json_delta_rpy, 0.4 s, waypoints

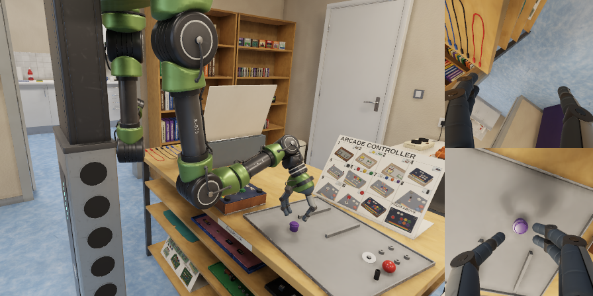R 485 -280 872, 0 0 -100, -26 97 0, 45, tips 0 -32 145, 12 30 147, -12 30 147. L 165 595 941, 16 53 -83, -85 -36 -39, 126, tips 0 75 145, 12 -74 147, -12 -74 147. Base. Camera -236 -837 1366, 55 78 -29, 82 -57 4

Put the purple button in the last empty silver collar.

{"right": {"position": {"x": 0.7, "y": 1.8, "z": -38.3}, "rotation": {"roll": -0.1, "pitch": 0.0, "yaw": 0.0}, "thumb": {"thumb_x": 0.0, "thumb_y": -0.3, "thumb_z": 0.6}, "index": {"index_x": 0.0, "index_y": 0.4, "index_z": -0.1}, "middle": {"middle_x": 0.0, "middle_y": 0.1, "middle_z": 0.0}}, "left": {"position": {"x": 0.2, "y": 0.0, "z": -0.1}}, "base": {"forward": 0.1, "left": 0.0, "turn_left": 0.0}}
